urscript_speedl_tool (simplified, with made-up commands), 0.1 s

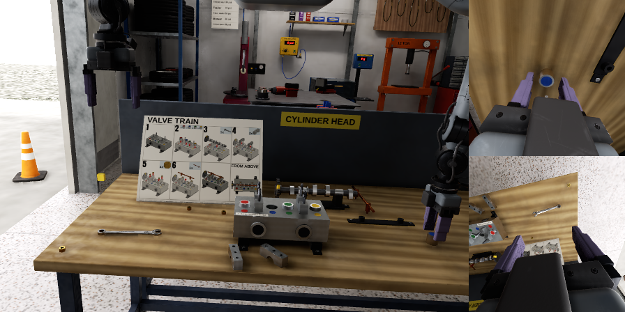R -278 126 837, 0 100 0, -100 0 4, 94. L 576 457 888, 0 100 0, 4 0 100, 51. Base. Camera 495, 1 28 96, 100 -4 0

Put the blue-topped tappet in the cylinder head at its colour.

right: speedl(in_tool([0.000, 0.000, 0.000, 0.00, 0.00, 0.00]), a=5)
right: rq_move(0)
left: speedl(in_tool([0.003, 0.005, 0.011, 0.00, 0.00, 0.00]), a=5)
left: rq_move(118)
set_base([0.000, 0.000, 0.00])
